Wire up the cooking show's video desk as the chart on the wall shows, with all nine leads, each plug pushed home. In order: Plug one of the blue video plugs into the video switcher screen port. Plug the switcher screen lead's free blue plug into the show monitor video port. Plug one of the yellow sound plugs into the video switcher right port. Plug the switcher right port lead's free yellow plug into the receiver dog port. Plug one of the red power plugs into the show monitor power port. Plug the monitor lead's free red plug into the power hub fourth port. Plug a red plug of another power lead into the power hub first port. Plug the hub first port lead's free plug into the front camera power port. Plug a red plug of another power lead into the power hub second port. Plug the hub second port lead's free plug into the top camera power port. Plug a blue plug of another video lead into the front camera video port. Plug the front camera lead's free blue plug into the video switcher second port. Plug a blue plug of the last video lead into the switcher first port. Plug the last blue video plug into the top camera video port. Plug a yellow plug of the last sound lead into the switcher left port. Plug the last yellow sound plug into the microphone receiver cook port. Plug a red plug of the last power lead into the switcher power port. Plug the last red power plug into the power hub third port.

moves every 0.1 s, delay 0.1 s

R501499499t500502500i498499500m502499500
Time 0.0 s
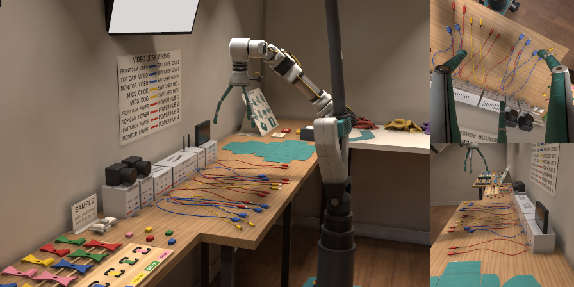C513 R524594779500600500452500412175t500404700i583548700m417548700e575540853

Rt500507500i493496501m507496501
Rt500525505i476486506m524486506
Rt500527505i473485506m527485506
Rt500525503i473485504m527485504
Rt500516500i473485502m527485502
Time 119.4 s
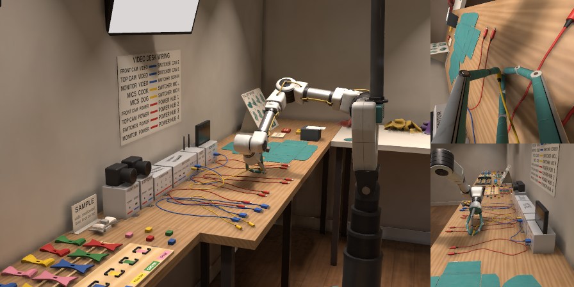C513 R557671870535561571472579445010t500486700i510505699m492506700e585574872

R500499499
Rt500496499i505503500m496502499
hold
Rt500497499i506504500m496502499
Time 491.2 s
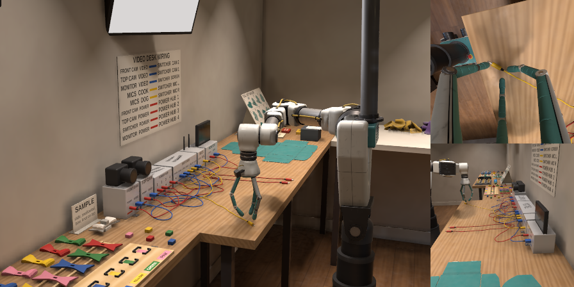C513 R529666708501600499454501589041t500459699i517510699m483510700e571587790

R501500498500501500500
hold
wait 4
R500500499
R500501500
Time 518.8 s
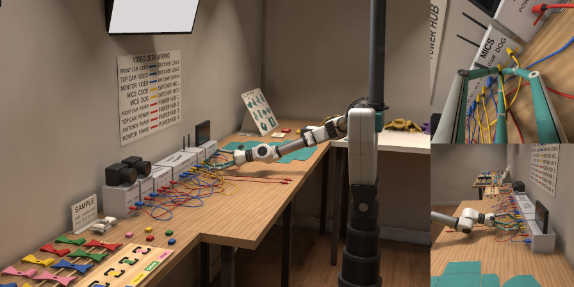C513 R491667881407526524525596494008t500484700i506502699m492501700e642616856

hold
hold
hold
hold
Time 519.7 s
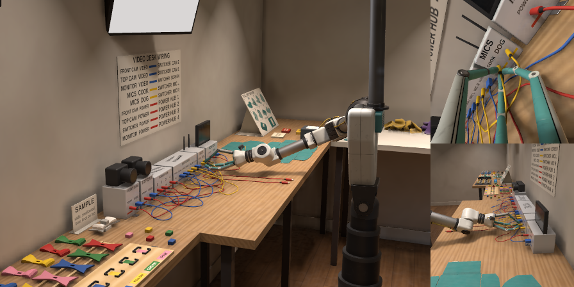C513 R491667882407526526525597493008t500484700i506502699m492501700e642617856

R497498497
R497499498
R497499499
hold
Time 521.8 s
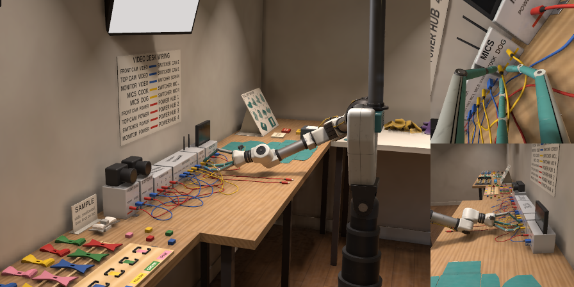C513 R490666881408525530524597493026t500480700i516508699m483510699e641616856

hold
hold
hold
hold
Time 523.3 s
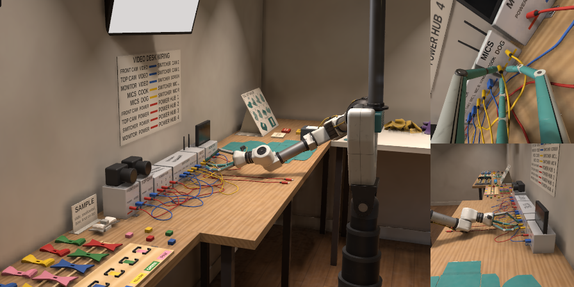C513 R492666881409524535523597492014t500485699i511505698m489506697e641615856

Rt500516497i477488488m523488488
Rt500521494
Rt500523492
Rt500527488m520488489
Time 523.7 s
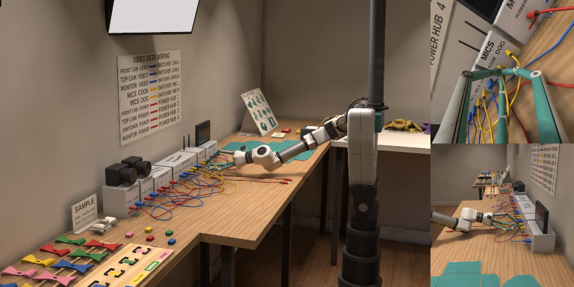C513 R492666881409524535522597492000t500491701i504502695m495503694e642615856

Rt500527488
Rt500527488
hold
hold
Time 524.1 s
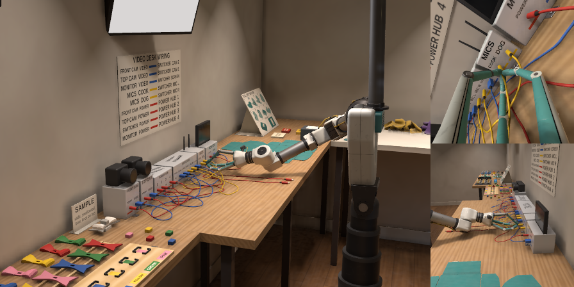C513 R492666881409524535522597492000t500494699i504504696m496505694e642615856

hold
R499500499
R499501500
R497501500
R495501501
R494500501
R492500502
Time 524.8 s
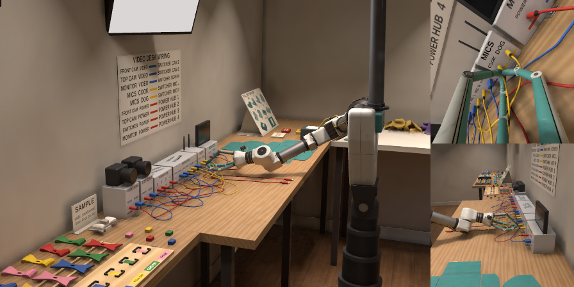C513 R492666881409524535522597492000t500494699i504504696m496505694e641616856

R490500502
R489500503t500505498
Rt500508497
Rt500513495
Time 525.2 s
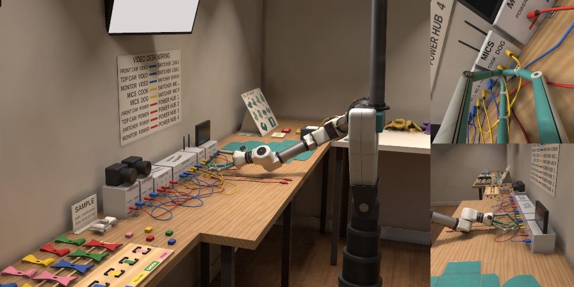C513 R492666881409524534522597492000t500494699i504504695m495505693e640616856

Rt500519493
Rt500522492
hold
hold
R489499502
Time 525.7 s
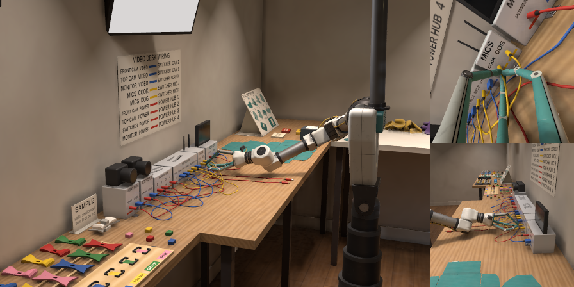C513 R492666882409524534522597492000t500493699i504504695m496505693e640616856

R487499503
R486499503
R484499504
R483499504t500509498
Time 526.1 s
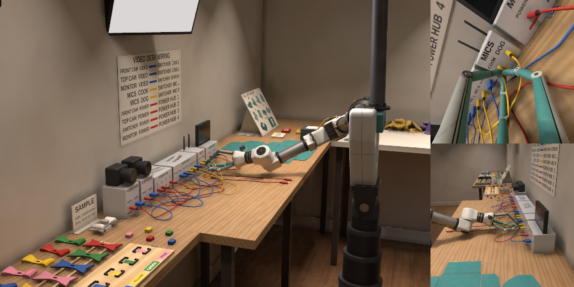C513 R491666882409524535522597492000t500494699i504504695m496506693e640616856

R484500503t500513497
R482500504t500517495
R481499504t500520494
Rt500520494
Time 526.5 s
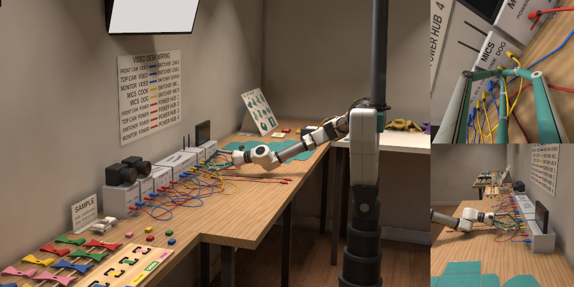C513 R490666882409524535522597492000t500494699i504504695m496505692e639617856

Rt500521493
R484501503
R486502503
R488502502
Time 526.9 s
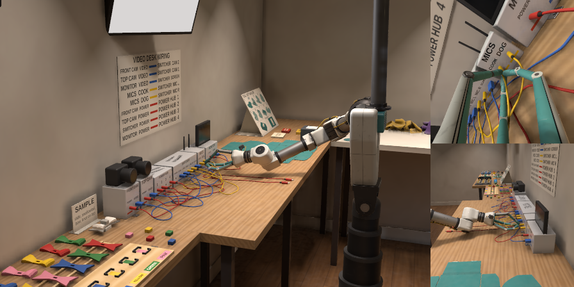C513 R490665882409524535523597492000t500495699i504506695m496507692e639617856

R490502501
R490502501
hold
hold
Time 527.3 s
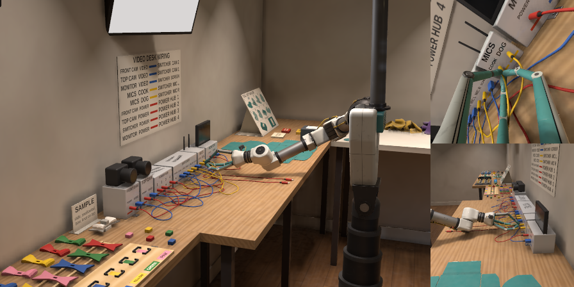C513 R490665882409524535522597492000t500495699i504505695m496507693e639616856

Rt500484501i505502499m495502499
Rt500486500i511507498m489506498
Rt500487499i510506497m490506497
Rt500485500i514508501m486508501
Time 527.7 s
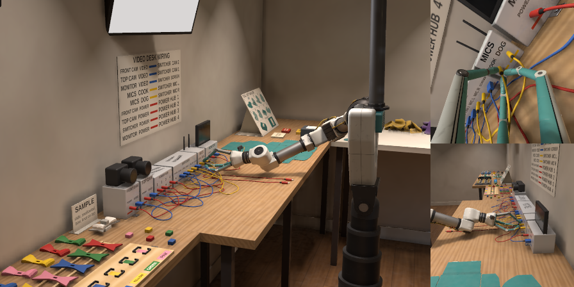C513 R488667883409524534523597492018t500482699i510509693m489510691e638617855

Rt500481501i507503505m494502506
Rt500481501i501499505m502496505
Rt500490500i499498504m504495504
Rt500497500m501498504
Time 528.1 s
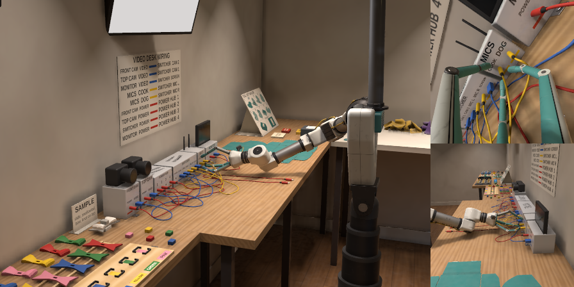C513 R487666883409524535523597492040t500461699i517511697m483511695e637617855

R501498498i501499502
Rm499500502
hold
hold
R505487495499502497500
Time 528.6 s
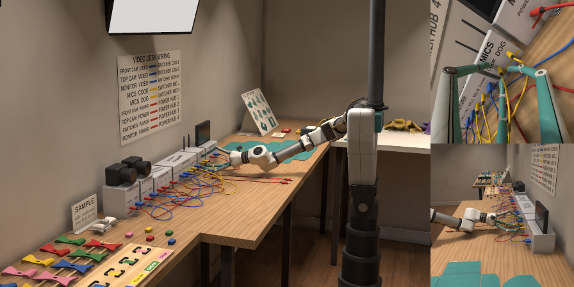C513 R488667883409524535523597492041t500460699i517510699m483510699e638617855

R510477493497504493500
R515471490494509489500e504458513
R518473489492513485500e499454512
R520478488490516482500
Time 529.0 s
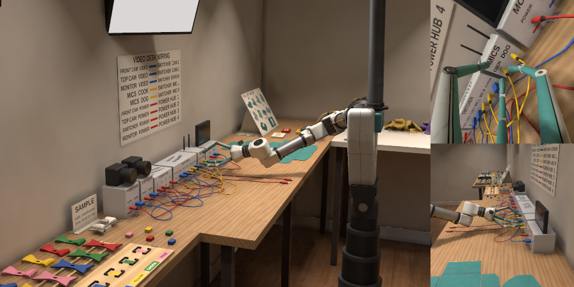C513 R491660881413532539529595487041t500460699i517510700m483510699e639610858

R521480489489518480500
R525480486486523478500
R531479482481533476500
R538480476476542475500
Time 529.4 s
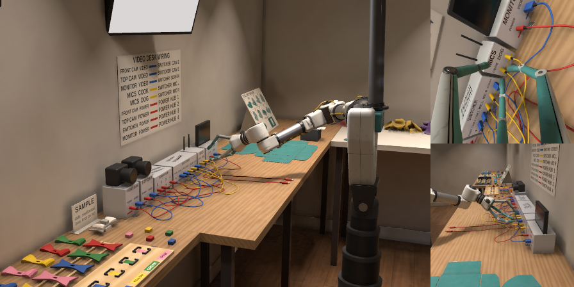C513 R499655880432554550542584467041t500460700i517510700m483510699e636598860

R543482473473549477500
R547486472473553482500e453479490
R550489473474556488500e463479491
R552493475475558493500
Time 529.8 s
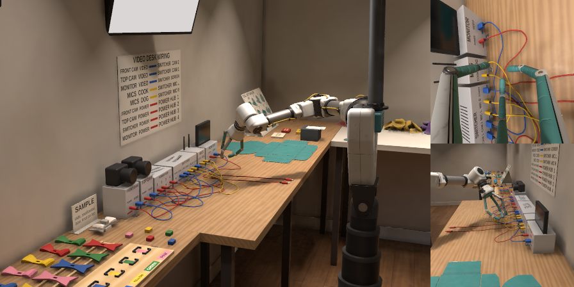C513 R515652873476580554530559425041t500460700i517510700m483510699e622590858

R553495478477560497500
R554498478479561501500
R556501479481561504500
R557503479484561507500e533502509
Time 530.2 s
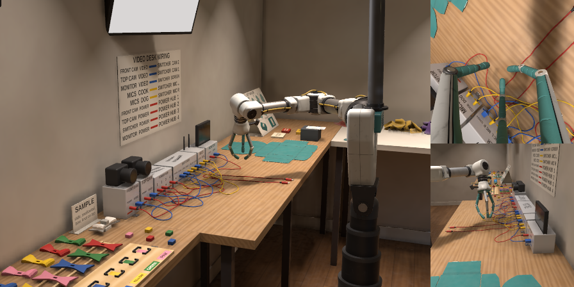C513 R535652864508593536475537410041t500460700i517510700m483510699e618586857

R559504479486561508500e546501511
R559506479489562510500e557500511
R559508478491562510500e564501509
R558510478494562511500e571499506
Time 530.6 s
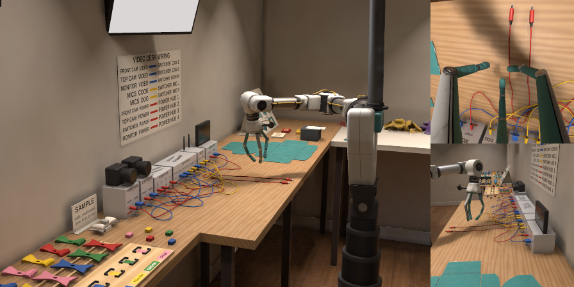C513 R554654856515598512420519443041t500460700i517510700m483510699e631587861

R558512478496562511500
R555515478498560510500
R550520479499556508500
R540522482500546506500
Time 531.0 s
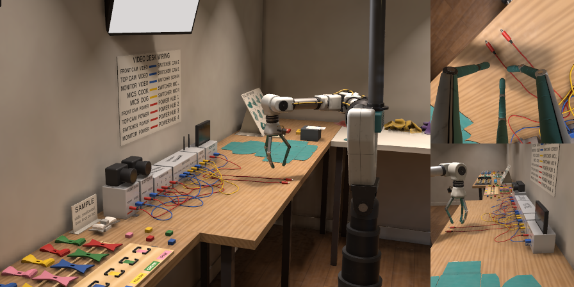C513 R572659849507600501400507506041t500460700i517510700m483510699e655586862

R527524487500533503500
R516520492500520502500
hold
hold
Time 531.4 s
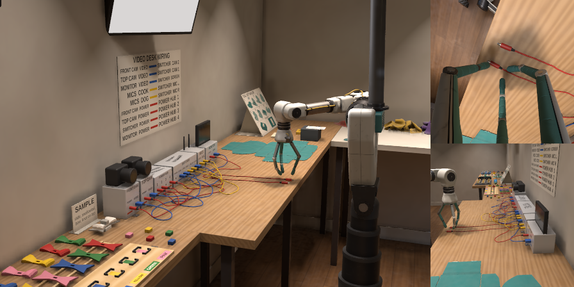C513 R580666845502600499409503542041t500460700i517510700m483510699e668586860

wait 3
R501499499
R501500499
hold
R501500499
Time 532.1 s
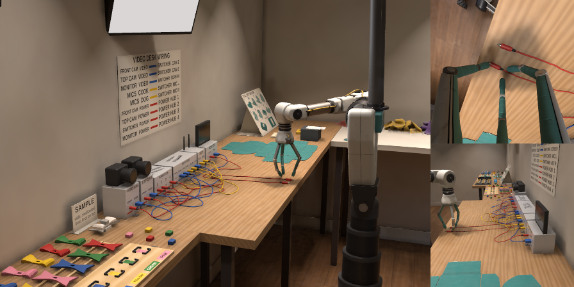C513 R581667845502600499410502543041t500460700i517510700m483510699e669586860

hold
hold
R501503498500498500500
R501507497500496499500
R501509497500496499500
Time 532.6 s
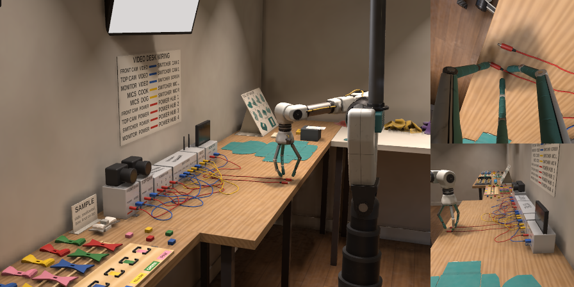C513 R581668845502600499410502543041t500460700i517510700m483510699e670586860

R501509498
R501507499
R501504498
R502503498
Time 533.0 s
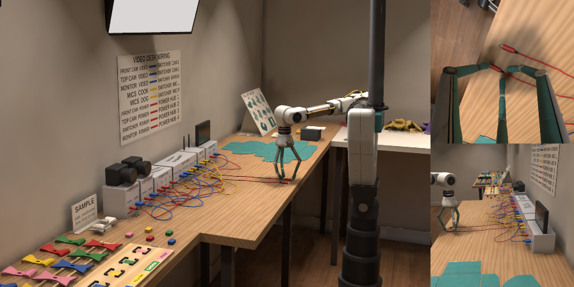C513 R581671845503600499408503540041t500460700i517510700m483510699e669587860

hold
R502501498
hold
Rt500501500
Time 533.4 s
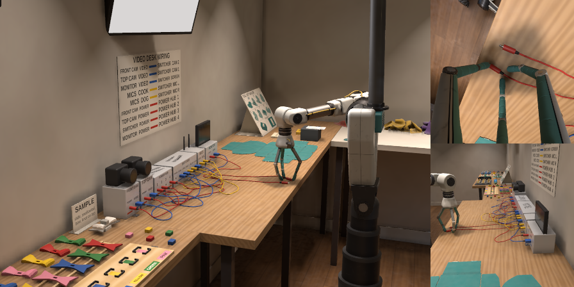C513 R581672845503600499408503540041t500460699i517510700m483510699e669587860

hold
hold
hold
Ri496498501m504498501
hold
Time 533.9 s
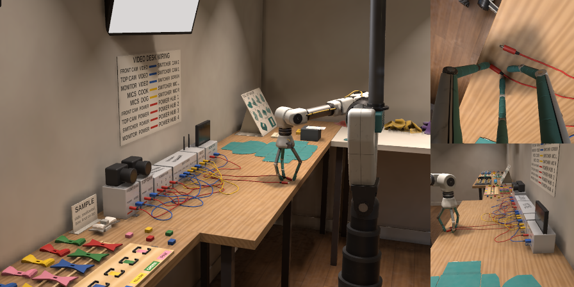C513 R582672845503600499408503540041t500460699i517510700m483510699e669587860

Ri495498501m504497501
Ri494497500m505496500
Ri493496499m506496499
Ri494496499m507496499
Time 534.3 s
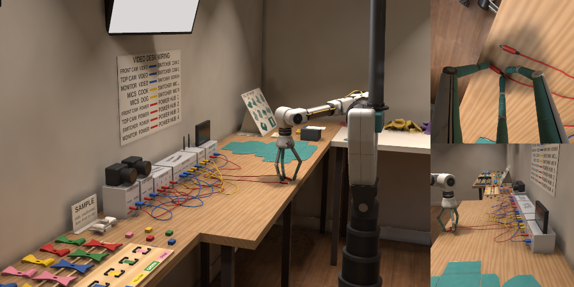C513 R582672845503600499408503540033t500460699i512507701m488507700e669587860

hold
hold
hold
R498499500496500490500
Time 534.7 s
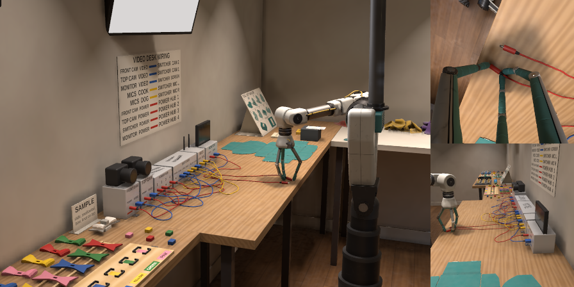C513 R582672845503600499408503540023t500460699i506503700m494503700e669587860

R496499501491500480500
R493500502487500469500
R493500501484499463500
R495500499484499462500
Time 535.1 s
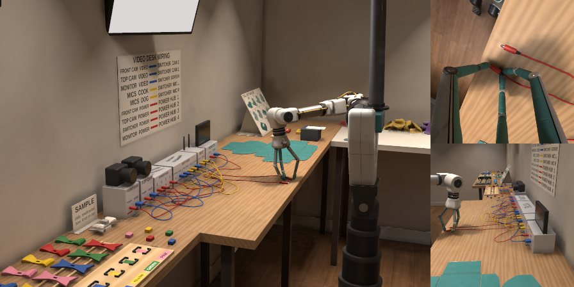C513 R582673845520598491410522539023t500460699i506503700m494503700e658589862

R497500498485499465500i499500499e421510493
R499499498489500475500t500499500
Ri499500500
hold
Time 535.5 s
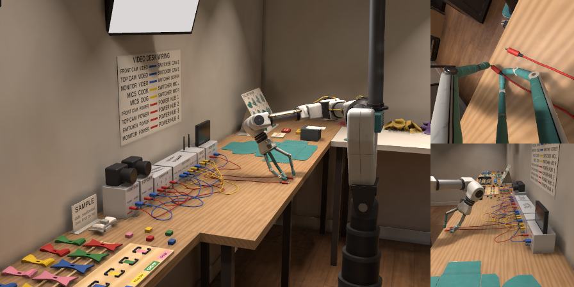C513 R583672844556580476427561531022t500460699i506503699m494503700e633594860

hold
hold
R500499499
Rt500505501
